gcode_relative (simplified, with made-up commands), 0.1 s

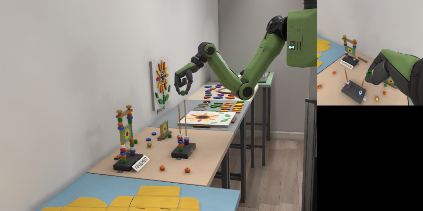R 591 -182 271, 21 30 -93, 83 -56 1, 6, tips 15 31 124, 15 61 126, 7 45 62, -10 43 56. Base. Camera 1198 1177 554, -33 -92 -22, -93 35 -6

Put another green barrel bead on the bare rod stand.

G91 G1 X-0.1 Y1.5 Z-5.7 A0.0 B0.0 C0.0 S0.0
